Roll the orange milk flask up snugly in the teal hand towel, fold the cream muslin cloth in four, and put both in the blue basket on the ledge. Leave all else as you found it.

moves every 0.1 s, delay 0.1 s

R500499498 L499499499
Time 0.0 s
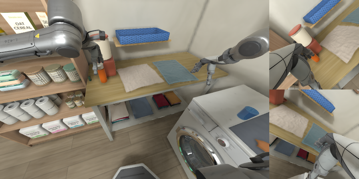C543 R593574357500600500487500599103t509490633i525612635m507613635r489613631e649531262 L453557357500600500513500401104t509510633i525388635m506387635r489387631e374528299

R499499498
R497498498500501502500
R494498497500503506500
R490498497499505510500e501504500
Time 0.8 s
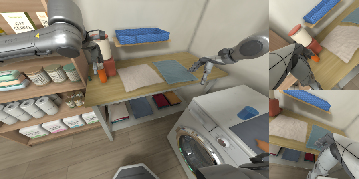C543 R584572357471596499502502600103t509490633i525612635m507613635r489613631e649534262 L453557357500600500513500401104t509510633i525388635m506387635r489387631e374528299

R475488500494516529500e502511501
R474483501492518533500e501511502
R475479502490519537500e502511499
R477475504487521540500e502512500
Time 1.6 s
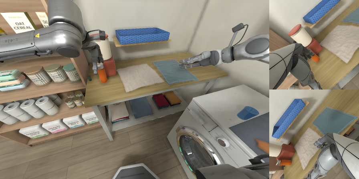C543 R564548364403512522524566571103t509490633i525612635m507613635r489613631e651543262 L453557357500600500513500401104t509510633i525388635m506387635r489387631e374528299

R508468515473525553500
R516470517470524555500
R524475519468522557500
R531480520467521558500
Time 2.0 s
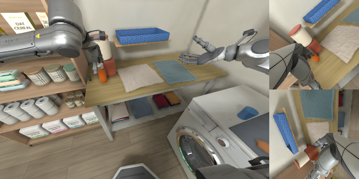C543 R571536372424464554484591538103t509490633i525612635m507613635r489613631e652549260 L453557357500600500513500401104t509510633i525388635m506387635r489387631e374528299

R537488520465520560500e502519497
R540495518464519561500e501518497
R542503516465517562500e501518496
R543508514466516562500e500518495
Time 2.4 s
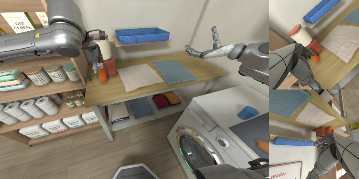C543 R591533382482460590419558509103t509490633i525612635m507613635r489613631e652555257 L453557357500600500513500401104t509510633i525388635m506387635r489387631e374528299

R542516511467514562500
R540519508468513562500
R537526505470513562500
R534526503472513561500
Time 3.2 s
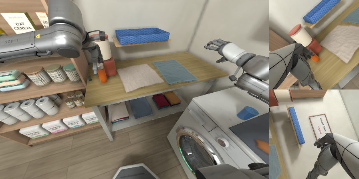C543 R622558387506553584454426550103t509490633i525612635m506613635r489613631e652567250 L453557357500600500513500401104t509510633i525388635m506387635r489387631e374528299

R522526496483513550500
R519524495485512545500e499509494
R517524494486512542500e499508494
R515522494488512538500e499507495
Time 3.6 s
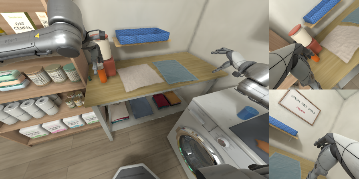C543 R630569385477566572516430570103t509490633i525612635m506613635r489613631e651571246 L453557357500600500513500401104t509510633i525388635m506387635r489387631e374528299

R513520494490511533500e499507495
R511517495491510529500e499506496
R510514495492509525500e499505497
R508512495494508520500e499505498
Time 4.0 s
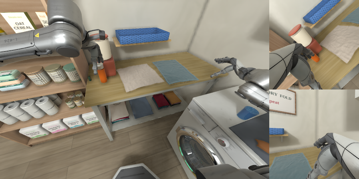C543 R635578383457560567556459572103t509490633i525612635m506613635r489613631e651574244 L453557357500600500513500401104t509510633i525388635m506387635r489387631e374528299

R506509496495507515500e499504499 L499500498
R503506497497505510500e499503501
R501503498498502506500e500500500
R500501498499501502500
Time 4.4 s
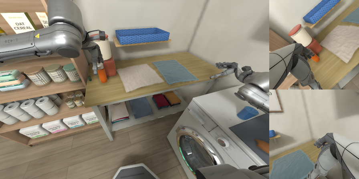C543 R636581382453557568565470570103t509490633i525612635m506613635r489613631e651575243 L453557357500600500513500401104t509510633i525388635m506387635r489387631e374528299

hold
hold
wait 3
R498497498
R498497497
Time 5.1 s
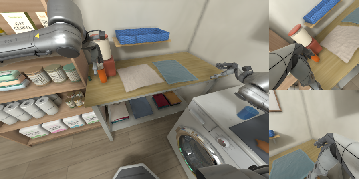C543 R636580382454557568565470570103t509490633i525612635m507613635r489613631e651575243 L453557357500600500513500401104t509510633i525388635m506387635r489387631e374528299

hold
hold
hold
R499498499 L499498499
R499494499e500495502 L499495499e501496501
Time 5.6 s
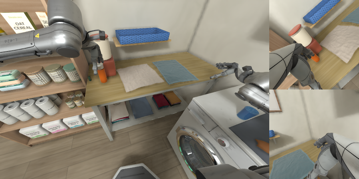C543 R636580382454557568565470570103t509490633i525612635m506613635r489613631e651575243 L453557357500600500513500401104t509510633i525388635m506387635r489387631e374528299

R499487499e500488502 L499489499e501490501
R499481499e500482502 L499482498e500484501
R499476498e500478502 L499477498e501480501
R499472498e501475502 L499472498e502476501
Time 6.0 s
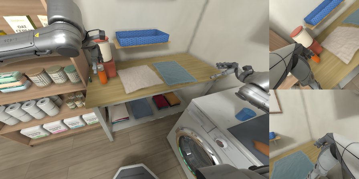C543 R636579382454557568565470570103t509490633i525612635m507613635r489613631e651574243 L453557357500600500513500401104t509510633i525388635m506387635r489387631e374528299

R499474498e501476502 L499474499e501478501
R500477499e500478502 L499477499e501480501
R500478499e500480502 L499479499e501480501
R499478499e500481502 L499480499e501481501
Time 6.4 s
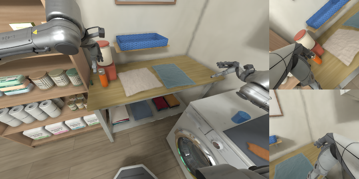C543 R636578382454557568565470570103t509490633i525612635m507613635r489613631e651574243 L453555357500600500513500401104t509510633i525388635m506387635r489387631e375528299

R499481499e499483502 L499482499e500483501
R499479498e500480502 L499479498e500481501
R499478498e500479502 L499479498e501480501
R499479498e500481502 L499480498e501481501
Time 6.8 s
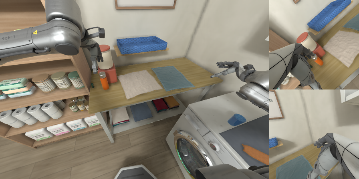C543 R636578382454557568565470570103t509490633i525612635m507613635r489613631e651573243 L453555357500600500513500401104t509510633i525388635m506387635r489387631e374527299

R499479499e500481502 L499480499e501482501
R499480499e500482502 L499481499e501483501
R499482499e499483502 L499482499e500484501
R499480498e499481502 L499481498e500482501
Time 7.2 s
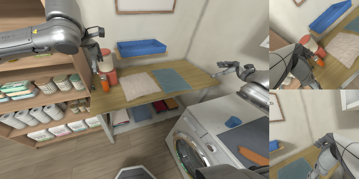C543 R636578382454557568565470570103t509490633i525612635m507613635r489613631e651573243 L453555357500600500513500401104t509510633i525388635m506387635r489387631e374527299

R499477498e500479502 L499478498e500479501
R499477498e500479502 L498478498e501480501
R499481499e499482502 L498482499e500482501
R499487499e499488502 L499488499e500487501
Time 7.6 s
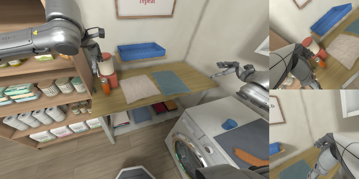C543 R636579382454557568565470570103t509490633i525612635m507613635r489613631e651574243 L453556357500600500513500401104t509510633i525388635m506387635r489387631e374528299

Re499495502
hold
hold
hold
hold
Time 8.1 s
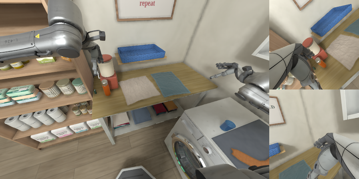C543 R636580382454557568565470570103t509490633i525612635m507613635r489613631e651575243 L453557357500600500513500401104t509510633i525388635m506387635r489387631e374528299

B500501501
B499505507
B498512519
B495522533
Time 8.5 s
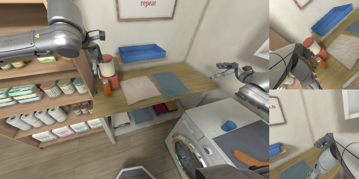C543 R635581382453557568565470570103t509490633i525612635m506613635r489613631e649575242 L452557357499600500513500401104t509510633i525388635m506387635r489387631e372528299

B493531547
B491539558
B490544567
B489548573
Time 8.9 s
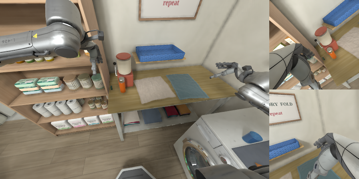C543 R635580382454557568565470570103t509490633i525612635m506613635r489613631e651575242 L452557356500600500513500401104t509510633i525388635m506387635r489387631e373528298

B488550577
B487551577
B488549575
B489546570
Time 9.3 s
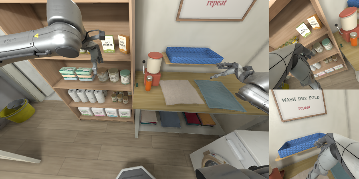C543 R636580382454557568565470570103t509490633i525612635m507613635r489613631e651575242 L453557356500600500513500401104t509510633i525388635m506387635r489387631e374528298

B490540563
B492534552
B495526540
B497517526
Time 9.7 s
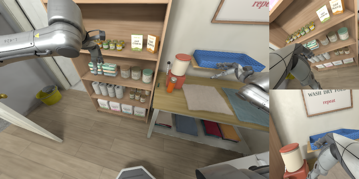C543 R636579382454557568565470570103t509490633i525612635m507613635r489613631e652575243 L453557357501600500513500401104t509510633i525388635m506387635r489387631e376528299

B498508513
hold
hold
hold
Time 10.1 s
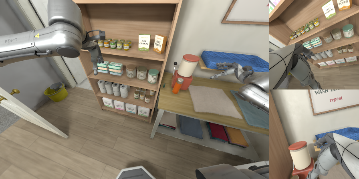C543 R636580382454557568565470570103t509490633i525612635m506613635r489613631e651575243 L453557357500600500513500401104t509510633i525388635m506387635r489387631e374528299

hold
hold
hold
hold
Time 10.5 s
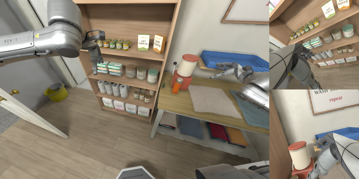C543 R636580382454557568565470570103t509490633i525612635m507613635r489613631e651575243 L453557357500600500513500401104t509510633i525388635m506387635r489387631e374528299

hold
R497509499502502502500t500501500i500499500m500499500r500499500
R491519499504504505500t501504501i500495501m500495500r500495500
R485533500506506508500t501506501
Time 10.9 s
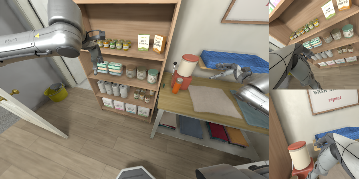C543 R634584382454554570568470567103t509491633i525610635m506611635r489612631e648584243 L453557357500600500513500401104t509510633i525388635m506387635r489387631e374528299

R482542502507508511500t501506500i500494500m500495500r500495500
R478551502509510513500m500495500r500495500
R477555502510511514500t500501500i500499500m500499500e425591509
R476556502510511514500t500507501i500497501m500496500
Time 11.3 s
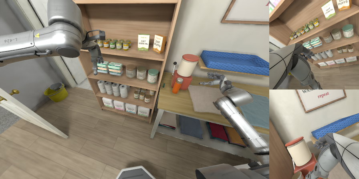C543 R627603384456537582581476554091t510497634i525605635m506605635r489605631e625620245 L453557357500600500513500401104t509510633i525388635m506387635r489387631e374528299

R475556503510511513500t500501500i500499500m500498500
R475556503509511513500m500498500
R476556503509511514500
R477556503510511514500
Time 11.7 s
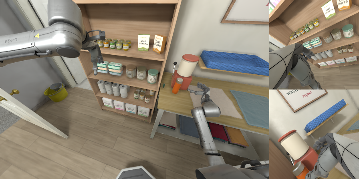C543 R618626386465518592592486538088t510499634i525603636m506603635r489604631e585644250 L453557357500600500513500401104t509510633i525388635m506387635r489387631e375528299

R477556504510511514500
R477549511508509512500
R479537520506507509500
R486520524503505505500
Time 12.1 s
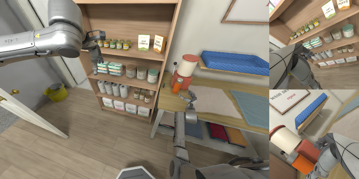C543 R609645391475501597597498525089t510498634i525604636m506603635r489604631e552646263 L453557357500600500513500401104t509510633i525388635m506387635r489387631e375528299

R492507522
R498500512500501501500
hold
R501498499
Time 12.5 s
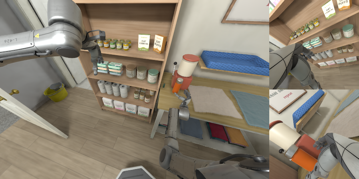C543 R607647397477500597597500523089t510498634i525604636m506603635r489604631e547643270 L453557356500600500513500401104t509510633i525388635m506387635r489387631e375528299

hold
R501499501
R503499506
R505497513t500502500i500499500m500498500r500498500
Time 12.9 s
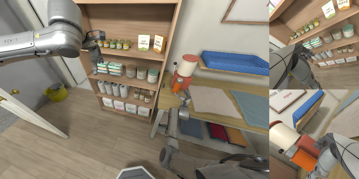C543 R607647399477500597597500523089t510498634i525604636m506603635r489604631e547643272 L453557356500600500513500401104t509510633i525388635m506387635r489387631e375528299

R505497522t501505500i500495500m500495500r500495500
R503498527500501500500t501505500r500495500
R499498526i500496500m500496500r500496500
R496498521t500507500i500497500
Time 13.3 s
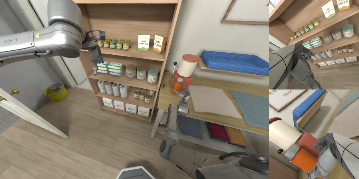C543 R608646409477500597597500523079t511504634i525599636m506599635r489599631e548639283 L453557356500600500513500401104t509510633i525388635m506387635r489387631e375528299

R496499516t500501500i500499500
R497499513
R497499512
R497498511500501500500
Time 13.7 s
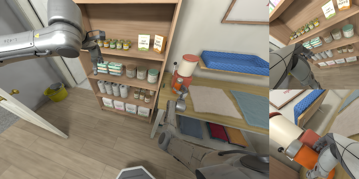C543 R607646416477500597597500523076t511505634i525598636m506598635r489599631e547635290 L453557356500600500513500401104t509510633i525388635m506387635r489387631e375528299

R498499507
hold
hold
Rt500502500i500499500m500498500r500498500
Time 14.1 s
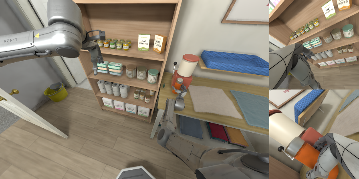C543 R607646418478500598598500522076t511505634i525598636m506598635r489599631e546634292 L453557356500600500513500401104t509510633i525388635m506387635r489387631e375528299

Rt501506500i500495500m500495500r500495500
Rt501509500i500492500m500492500r500491500
Rt502511500i500490500m500490500r500490500
Rt502511500i500489500m500489500r500489500
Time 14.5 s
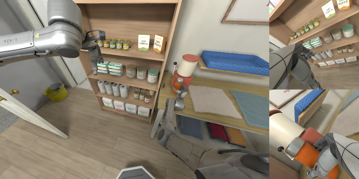C543 R606646418478500598598500522061t512512634i525590636m506590635r489590631e546634292 L453557356500600500513500401104t509510633i525388635m506387635r489387631e375528299

Rt500502500i500499500m501500500r500496500
Rt500512499i500496500m500500499
Rt502527494i499489498m500497498r500497500
Rt503538490i499481497m499491498r500494499
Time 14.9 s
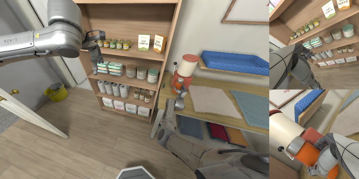C543 R606646418478500598598500522051t513519634i525586636m507587635r489587631e546634292 L453557356500600500513500401104t509510633i525388635m506387635r489387631e375528299

Rt502534491
Rt503537489i498475495m500486498r500493499
Rt503536489i498476495
Rt503534491i499478496m500488498
Rt502531492i499482496m500491498
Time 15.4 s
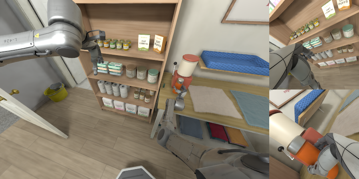C543 R606646418478500598598500522049t513519634i524585635m507585635r489586631e546634292 L453557356500600500513500401104t509510633i525388635m506387635r489387631e375528299

Rt502527494i499484498m500492499r500495500
R501499499t501524495i499487498m500493499r500496500
Rt501521496i499489499m500494500
Rt501519496i499489498m500495499
Rt501518497i499490499r500497499
Rt501519497
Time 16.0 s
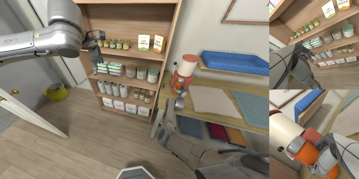C543 R607646418478500598598500522051t513518634i525584635m507585635r489585631e546634292 L453557356500600500513500401104t509510633i525388635m506387635r489387631e375528299

Rt501523495i499488498m500494499r500496499
R501495497t501527495i499486498m500493499 L502502498t500497501i500503501m500503500r500504500
R502487493t501527495 L507506498t501493501i500507501m500507500r500507500
R500479484499499499500t501527494 L513512497t502490500i500510500m500510500r500510500
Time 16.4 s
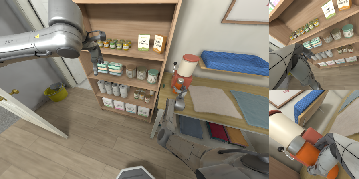C543 R607644417478500598598500522050t513518634i525584635m507585635r489585631e546635291 L454559356500600500513500401100t509507634i525391636m506390635r489390631e375528299

R496476472496498497500t501527494r500496500 L519517497t502489500i500510500m500511500r500510500
R487473467493495494500t501525495i499487498e513522457 L524523496t502491499i500509499m500511500r500511500
R477471472490493491500t501525495e530522454 L528527496500501500500t501491500i500509500m500511500r500511500
R470471478488492489500t501524495 L531530496t502491500i500510500m500511500r500511500
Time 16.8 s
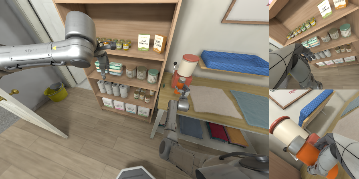C543 R602635406473512596596495527050t513518634i524584635m507585635r489585631e551643274 L464568355500600500512500401074t511494634i525404635m506404635r489404631e382533306

R467471480487491488500t501524495 L532532497t502490500i500511500m500511500r500511500
R465471481487490488500t501524495m500494499e550505475 L531532497t502489500i500511500m500511500r500511500
R465471480487490488500t501524495e561499482 L531531496501501500500t500496500i500502500m500501500r500505500
R466472480487490488500t501524495e559493491 L531531496t501484498i500508499m500505499r500504500
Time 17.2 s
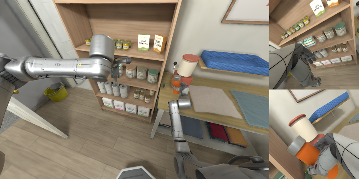C543 R586623396466538586590485542050t513518634i524584635m507585635r489585631e570645263 L478583354500600500511500401052t513483634i525415636m506415635r489416631e392541314

R468474480487490488500t501524495e548490501 L531531496t500501500i500502500m500502500
R471476481488489488500t501524495i500488498e539489506 L531531496t500499500i500504500m500504500
R475481481489488487500t501524495e537488508 L531531496500501499500t500495500i500504500m500502500
R481486481490486487500t501524495 L530531496t501480496i499511498m500505499
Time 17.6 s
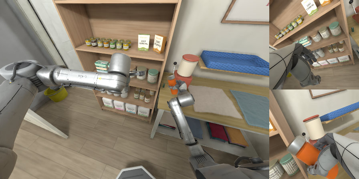C543 R575617389463555575581480555050t513518634i525584635m507585635r489585631e586642263 L490595354500600500511500401044t514479634i525419635m506419635r489418631e404550320

R487491482491486487500t501524495 L530531496t500500501i500501500m500501500
R492494482492485488500t501524495 L531531496t499507501i500496500m500499500
R495497483493485488500t501524495 L531531496i501493501e531518507
R497498483493485488500t501524495 L530531496501501500500
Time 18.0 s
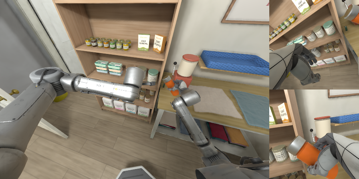C543 R571616381461570560564474572050t513518634i525584635m507585635r489585631e601635263 L503608353500600499510499401042t514478634i525420635m506419635r489418631e416559324

R497498483493485488500t501524495i499488498 L530530496
R496498483494485488500t501524495 L528529496
R496498484494486489500t501524495 L525526496
R496498486495488491500t501524495 L519520497500501499500
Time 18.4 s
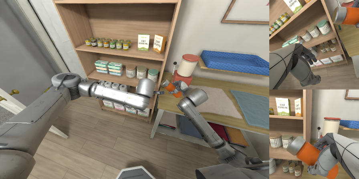C543 R569616374463581545543473586050t513518634i525584635m507585635r489585631e615627262 L515621352499600500510500400044t514479634i525419635m506419635r489418631e428567325

R497498489496491493500t501524495 L514515497
R497498493497495496500t501524495 L508509498
R498497496t501524495
R499497498t501524495
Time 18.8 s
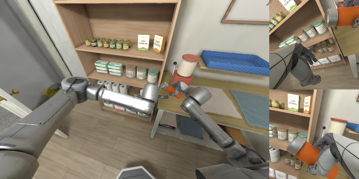C543 R568617371465586538534474591050t513518634i525584635m507585635r489585631e620622262 L520625351500600500509500400044t514479634i525419635m506419635r489418631e432570324

Rt501524495
Rt501524495
Rt501524495
Rt501524495
R499498499t501524495 L498498498
Rt500524495
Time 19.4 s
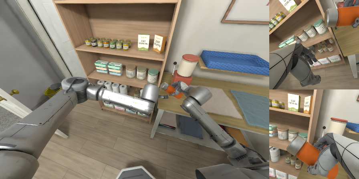C543 R568617371464586538534474590050t513518634i525584635m507585635r489585631e620622262 L519625351500600500509500400044t514479634i525419635m506419635r489418631e432570324

Rt500524495
Rt500524495 L499499498
Rt500524495
Rt500524495
Rt500524495m499493498 B502497498
Rt500524495 B505491495
